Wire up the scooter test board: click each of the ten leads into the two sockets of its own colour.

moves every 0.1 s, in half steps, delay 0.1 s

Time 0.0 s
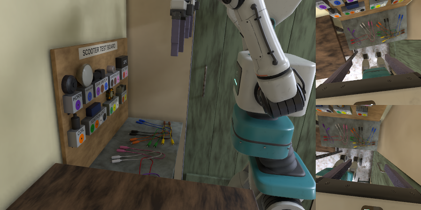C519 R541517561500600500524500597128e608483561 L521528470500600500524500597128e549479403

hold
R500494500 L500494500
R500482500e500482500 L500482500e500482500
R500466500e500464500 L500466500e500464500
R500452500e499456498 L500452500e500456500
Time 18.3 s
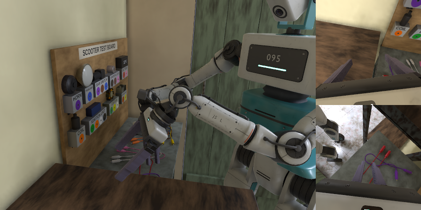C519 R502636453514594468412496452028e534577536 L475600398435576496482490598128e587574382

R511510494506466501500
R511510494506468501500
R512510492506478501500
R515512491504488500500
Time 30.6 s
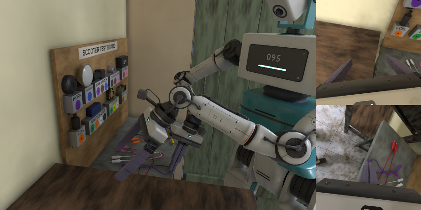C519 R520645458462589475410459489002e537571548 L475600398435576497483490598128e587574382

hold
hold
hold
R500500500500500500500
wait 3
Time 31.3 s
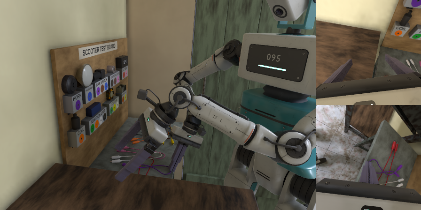C519 R520645458462589476409459489002e537571547 L475600398435576497483490598128e587574382

R500500500500500500521
hold
hold
hold
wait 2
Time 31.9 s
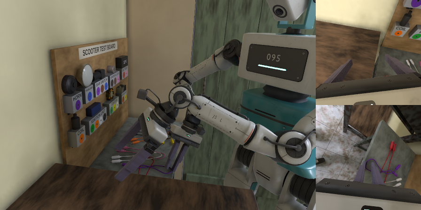C519 R518644457461589476410458489022e537571547 L475600398435576497483490598128e587574382

hold
R513498501
R513484501
R500460500
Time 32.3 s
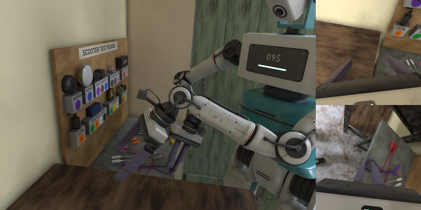C519 R520644458462589476410459489023e537570548 L475600398435576497483490598128e587574382

R499448502
R499450502
R498456499
R498472499
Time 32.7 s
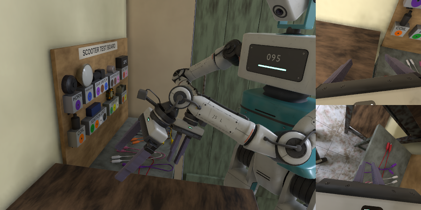C519 R520633458462589476409459489023e535567548 L475600398435576497483490598128e587574382

hold
hold
R500500500
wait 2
R490494487496506498500 L506498485
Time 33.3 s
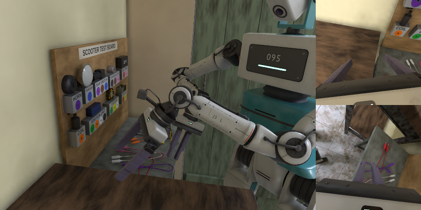C519 R520631458462589476409459489023e534567548 L475600398435576497483490598128e587574382

R481486474493514497500 L514496469499500502500
R472478464490520498500 L520494450502500505500
R467472455486526498500 L526492437502500510500
R464470452484530497500 L531490424502500514500
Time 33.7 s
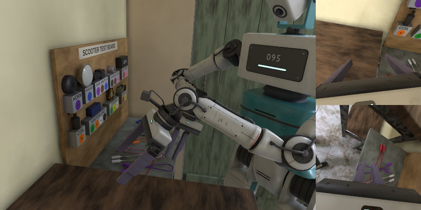C519 R515627452461589475408460502023e532570542 L478599390433574497483488598128e592578376

R465470450483532499500 L535490419502500514500
R464470452483532499500 L535488415502500510500
R465472454482532501500 L535488415
R467472457482532501500 L536490413497500492500
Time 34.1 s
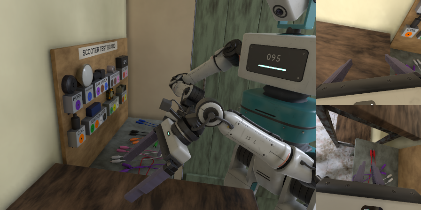C519 R507621441456586474412464530023e531576531 L486596372427568498484486598128e604582365

R467472457482534501500 L536490413495500482500
R467474457481534503500 L532488422495500481500
R468474458483532504500e497514448 L530490432497500481500
R468474458483532504500e495510447 L523494449499500488500
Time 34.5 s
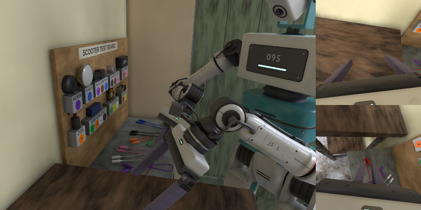C519 R500615431449582474423469556023e530580519 L494594354435576496483490598128e604576356

R468474458481532503500 L516496463498500495500
R468474458481530505500 L508498482
R468472458481530505500
R469472456479532504500 L500502500
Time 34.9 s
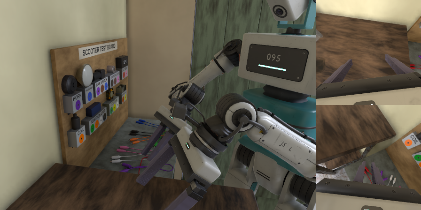C519 R493609422441577477440477576023e530582507 L497593347438578496483492598128e605574354

R467472455479532502500
R465472454480530500500
R465470454479528497500
R466470452479528493500
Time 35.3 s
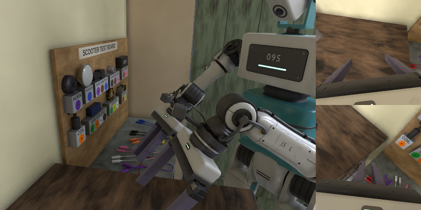C519 R486603412435574480460490591023e531582493 L497593347438578495483492598128e605574354

R464472452481528489500
R464470452482524486500
R465470454486518487500
R471476461491510492500
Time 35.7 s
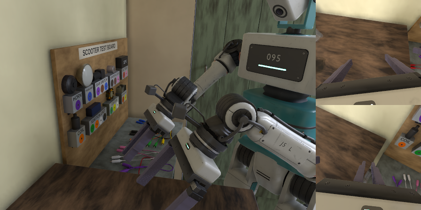C519 R478596401439577482479506598023e531576478 L497593347438578495483492598128e605575354

R479480469495504496500
R488488482
hold
hold
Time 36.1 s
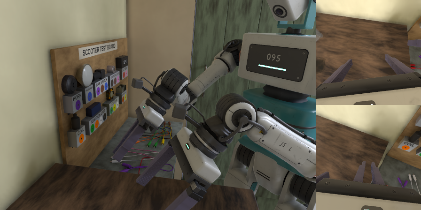C519 R474593396441579482483509598023e530573474 L497593347438578495483492598128e605575354

hold
hold
B500500499
B500500493
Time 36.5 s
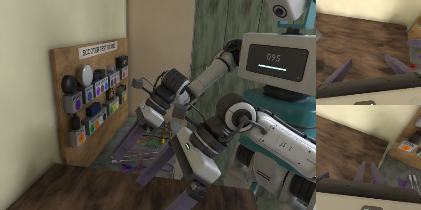C519 R474593396440578482482509598023e530573474 L496593348438578496483492598128e605575354

B500500482
B501500468
R498500504 L498500504 B501500455
L497500503 B501500445
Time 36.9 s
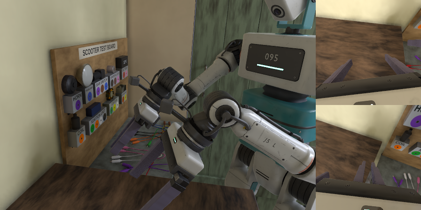C519 R469593410439578488491509599023e532573483 L487593360438578501492492599128e595575356

R499500504 B501500437
L499498502 B502500431
L500500502 B502500427
B502500426
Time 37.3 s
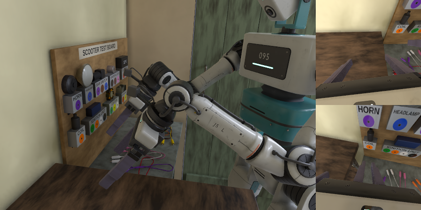C519 R461593444438578500512509599023e538573502 L468593391439578514512492599128e574574365

B501500428
B501500433
B501500440
B502500448
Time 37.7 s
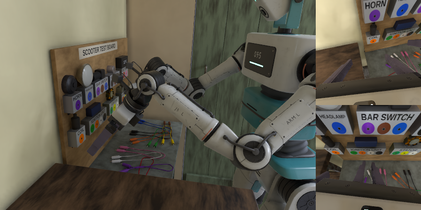C519 R462593479439578513532509594023e549573519 L457593426444578526533492594128e555574378

L500500498 B501500458
R500500498 B501500470
L501500496 B500500484
R499500496 L501500494
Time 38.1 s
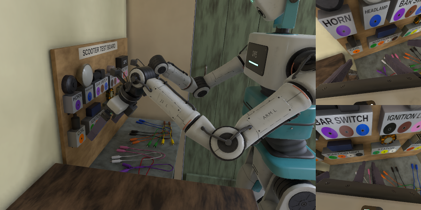C519 R464593495441578519541509591023e555573526 L455593442446578531542492591128e547574385

R499500496
hold
L500500502
hold
hold
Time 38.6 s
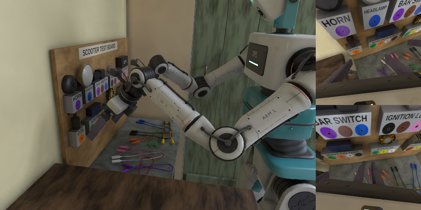C519 R464593494441578519541509591023e554573526 L455593441446578532541492591128e548575385

hold
Re496494509 L500500500
Re489478527
Re485466538
Re483460538
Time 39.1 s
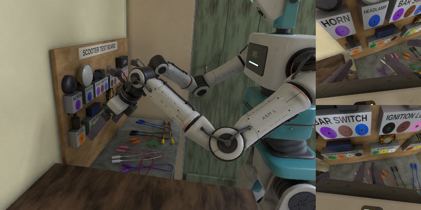C519 R464593494441578519541509591023e552569531 L455593441446578532542492591128e547574385

Re483458536
Re484454534
Re487460527
hold
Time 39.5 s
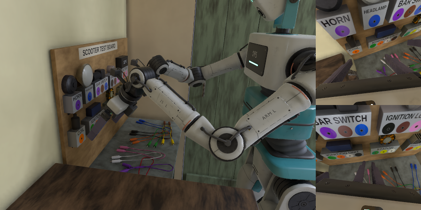C519 R464593494441578519541509591023e549560538 L455593441446578532542492591128e547575385

hold
hold
hold
R518496497500500500497 L514496497500500500460
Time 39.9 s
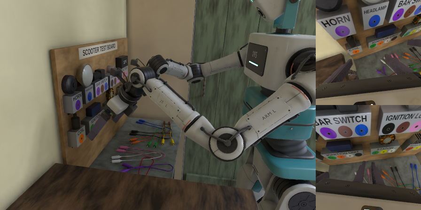C519 R464593494441578519541509591023e549559538 L455593441446578532542492591128e547575385

R537492493500500502500 L530490496500498500460
R554496483501498506500 L545478499498494502460
R564508471504498509500e514520510 L552470504497488505500
R555534457508496511500 L550462517495480507500
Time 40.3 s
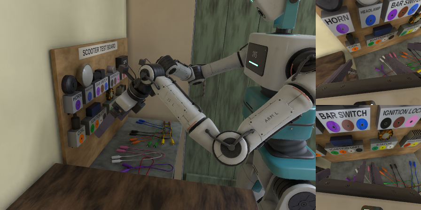C519 R475593490437575519540510591020e551563541 L464588441443577528537494593111e550577383

R537558448508494511500 L540454529493474507460
R522576443507492503500 L524454538493476507460
R511582443505492493500 L510456541495480507461
R507586442504492491500 L504468534496486503500
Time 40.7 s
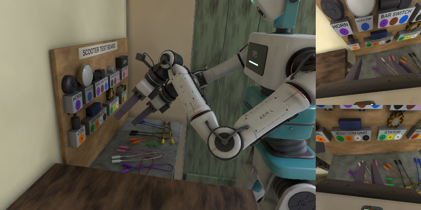C519 R480608478435573520535506594020e554570533 L470578449435574514520499598032e547576392

R505586442505492493500e503518453 L501478524498494500500
R500586447503492495500 L498488513
R491584455504492497500
R481580467504492499500
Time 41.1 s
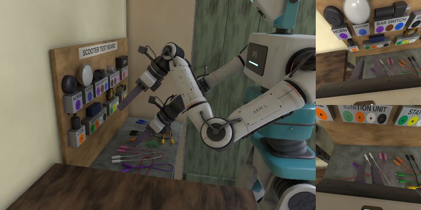C519 R480627466436575519530501596020e555574522 L470575452434575511517500598032e545573396

R472568481
R470550494 L500500500
R476532503500498500500
R485514505
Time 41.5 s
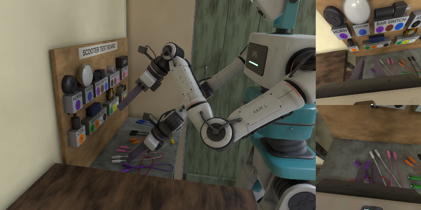C519 R474639464436574519527500596020e556576515 L470575452434575512518500598032e545573396

hold
hold
hold
hold
R494506499500502502505
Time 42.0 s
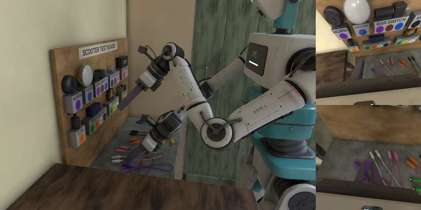C519 R474639464436574518527500596020e556576515 L470575452434575512518500598032e545573396

R490514500
R492520500
R496522501500502500500
R498522500
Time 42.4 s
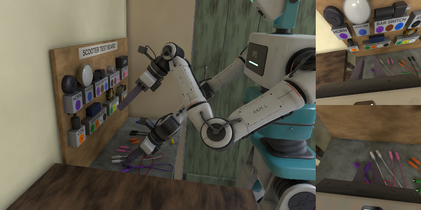C519 R472643465435574520529500596025e557576512 L470575452434575512518500598032e545573396

R500518500
R500510500
hold
hold
R500502500500500500476
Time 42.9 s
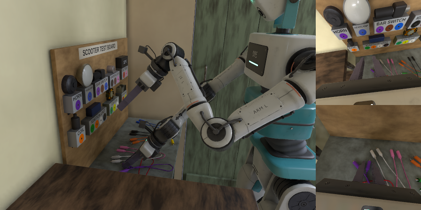C519 R472645464435574520529500596024e558577511 L470575452434574512518500598032e545573396

hold
hold
hold
hold
hold
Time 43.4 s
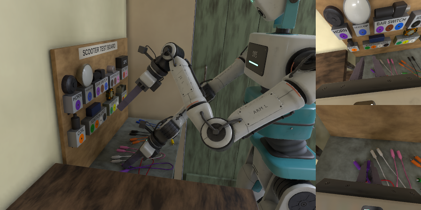C519 R472645464435574519529500596012e558577511 L470575452434574512518500598032e545573396

R502486508498500500500e491492518 L502520502500496502500
R501468518496500501500e491492538 L505542503500494502500
R505464538492500502500e497500568 L509566502501490506500
R510472563486500503500e506506597 L511584502502486510500
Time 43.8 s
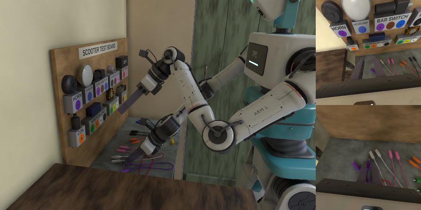C519 R472641467435574518529502596012e557576519 L470581452433573510514500599032e549578395

R512484583483500505500e520510616 L511598504503482506500
R516494591483500505500e533508618 L513602506502480502500
R515500589484500503500e539502605 L515608505501478496500
R511500579486500503500e539496588 L513608504498478492500
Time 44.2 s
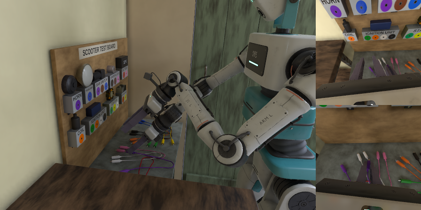C519 R475638485432573509528515595012e563578545 L473604453430571501500499600032e558588396

R510502561492500502500e530494561 L508608500498478492500
R506500542496500501500e520496539 L502608500501480496500
R504500522e510498518 L487596498502484498500
Re501498506 L475582495500488498500
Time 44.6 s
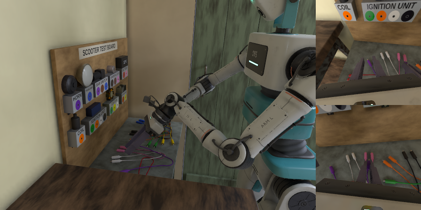C519 R477638498432573504528521594012e568577554 L474628453434575490484500599032e563592402

L470558494500492500500
L473536495
L483514497
hold
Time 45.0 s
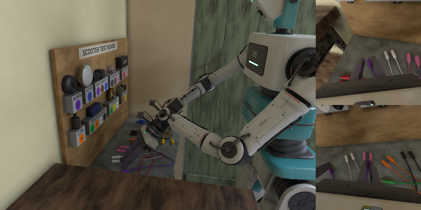C519 R477638498432573504528521594012e568577554 L468639452435575486479500598032e562591406

hold
L506506501502504498497
L513514504501504496497
L515520503502504498500
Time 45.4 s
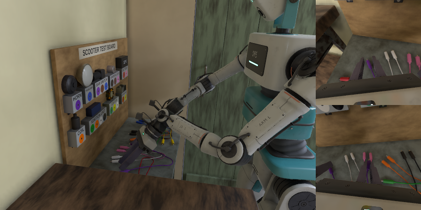C519 R477638498432573504528521594012e568577554 L469640452436576488481499598032e563591405

L511522504
L506520501
L502518502500500498500
L500510502
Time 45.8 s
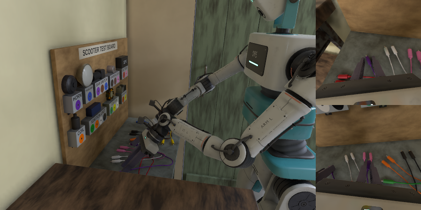C519 R477638498432573504528521594012e568577554 L471644453436576489482499598029e564592405

hold
hold
L500500500500500500471
hold
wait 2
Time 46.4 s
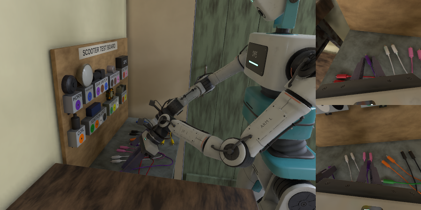C519 R477638498432573504528521594012e568577554 L471645453436576489482499598019e564592405

hold
hold
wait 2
R500482500 L500480498
R498460498498500500500 L499456496500502500500
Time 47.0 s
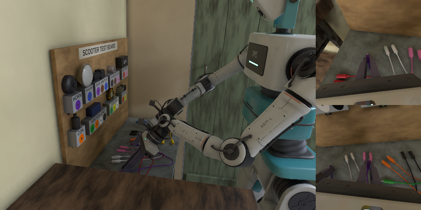C519 R477636498432573504528521594012e568576555 L471644453436576489482499598012e564592404

R494438491498498500500 L496432491500506500500
R493422483498496500500 L493416485498508500500e480486471
R489410474498496502500 L488404478496510501500e473480466
R486406468496496503500 L484400472496514501500e471478467
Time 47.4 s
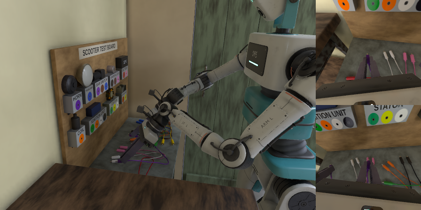C519 R476620494431572501525523594012e564571556 L470626450435576492488500599012e560590399

R485406462496496501500 L484400469496514501500e473474465
R484406458496496501500 L481400467496514501500
R481406457496494503500e463462477 L481400465496514501500
R481408457496494503500e465460476 L481400465496514503500
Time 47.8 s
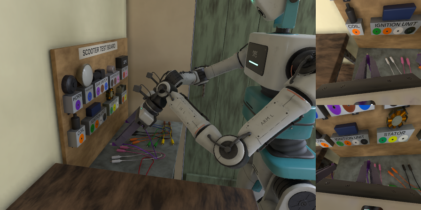C519 R472599485430571497522526594012e557564552 L466603442434575497499503600012e554583391

R481408457494494501500e466460472 L481400465496516503500
R481408457494496501500e468458470 L481400465496516501500
R480408459496496503500 L479402465496514501500
R472412463496496503500 L474404468496512501500
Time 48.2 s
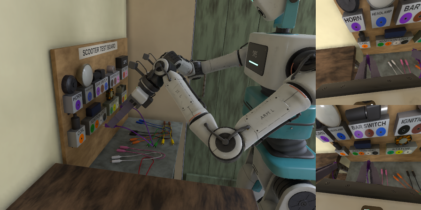C519 R468579476429570492518529594012e549554545 L462581435433574503511506599012e547574386

R458430471 L458422473498508500500
R444450482498498502500 L444442484498506500500
R448474494498498502500 L444470497
R460492502 L456490502500502502500
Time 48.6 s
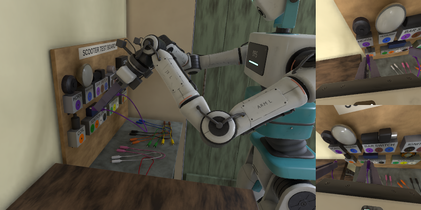C519 R458567471429570489516531594012e545547537 L451568431434575505516507598012e540563387

R478502502 L476498503
L494500501
hold
hold
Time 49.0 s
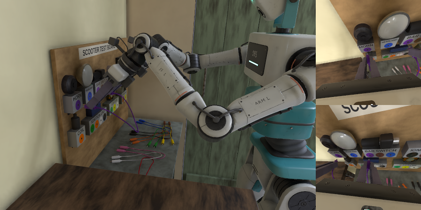C519 R455567472429569489516531594012e544547536 L448568431433574506517507598012e539562388

R500500502
hold
L500500500
hold
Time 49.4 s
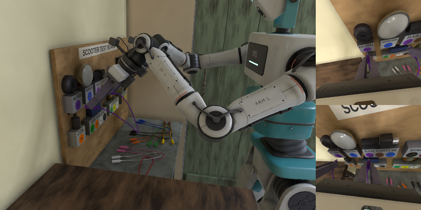C519 R455567472429569489516531594012e544547536 L448568431433574506517507598012e539562388

hold
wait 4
R491498504 L487498505
R481496506 L475498507
R481496506 L474498505
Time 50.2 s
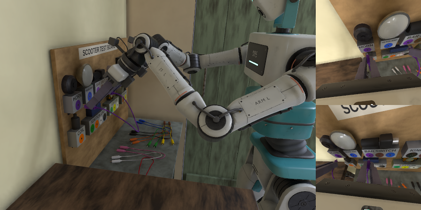C519 R454567472429569489516531594012e544546536 L446568432433574506517507598012e538560389

R484498503 L482500501
R486498501 L488498502
R486500501 L484500503
R482502503 L478500502
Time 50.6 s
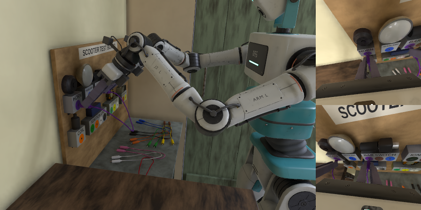C519 R450566473429569489516531594012e544545534 L443568433434575506517507598012e537558391

R478500504500500500500 L474500503
R471500506 L468502502
R469500506 L466502504
R469500506 L466502504
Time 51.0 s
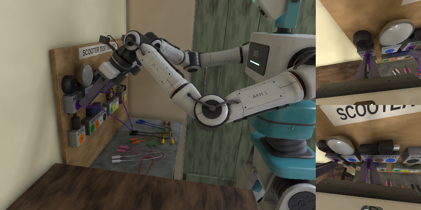C519 R449566473430571489516530594012e543544532 L442568433436576506517507598012e536556393

L466502504
hold
hold
R488500502e500496510 L482502501
R498500500 L496502499
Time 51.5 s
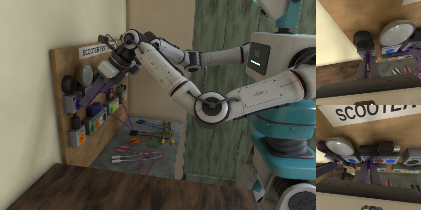C519 R448566473430571489516530594012e543544533 L442567433436577505517507598012e536556393

R500500500 L498502500
R500500500500500502514 L498502500501500504514
R498500500
hold
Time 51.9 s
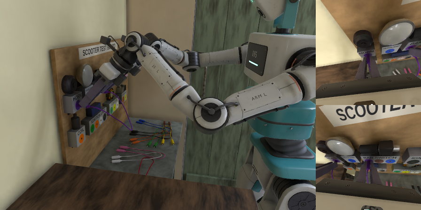C519 R448567473429570489516531594012e543544534 L442568433434575506517507598012e537558391

hold
R504500499 L502500500
R520494496 L518494497
R540488494 L537490493
